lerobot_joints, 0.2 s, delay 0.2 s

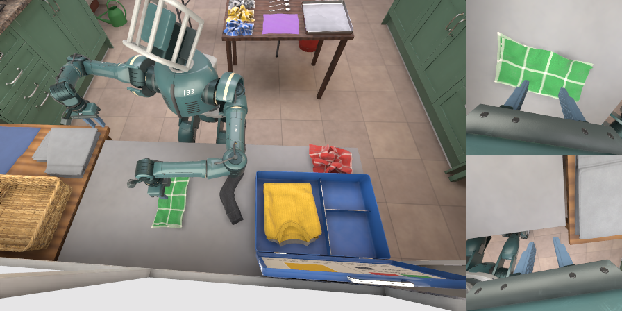R joints 125 88 -100 128 106 -108 23, 301 -360 961, 1 0 -100, 33 -94 0, 36. L joints 88 22 -81 90 -91 98 -2, 474 54 885, 0 -1 -100, -94 -33 1, 60. Torso joints 280. Base. Camera 638 452 1725, -42 -18 -89, -31 95 -5
{"right_j1.pos": 124.6, "right_j2.pos": 87.7, "right_j3.pos": -100.4, "right_j4.pos": 127.7, "right_j5.pos": 106.4, "right_j6.pos": -107.7, "right_j7.pos": 23.0, "right_grip.pos": 32, "left_j1.pos": 88.5, "left_j2.pos": 21.5, "left_j3.pos": -81.2, "left_j4.pos": 89.9, "left_j5.pos": -91.0, "left_j6.pos": 97.7, "left_j7.pos": -2.4, "left_grip.pos": 54, "t1.pos": 280.0, "forward.pos": 0.0, "left.pos": 0.0, "turn_left.pos": 0.0}

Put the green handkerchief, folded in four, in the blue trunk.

{"right_j1.pos": 124.5, "right_j2.pos": 87.6, "right_j3.pos": -100.4, "right_j4.pos": 127.6, "right_j5.pos": 106.2, "right_j6.pos": -108.1, "right_j7.pos": 22.9, "right_grip.pos": 32, "left_j1.pos": 87.9, "left_j2.pos": 21.4, "left_j3.pos": -81.7, "left_j4.pos": 90.1, "left_j5.pos": -91.7, "left_j6.pos": 97.2, "left_j7.pos": -3.1, "left_grip.pos": 54, "t1.pos": 279.8, "forward.pos": -0.2, "left.pos": 0.0, "turn_left.pos": 0.0}
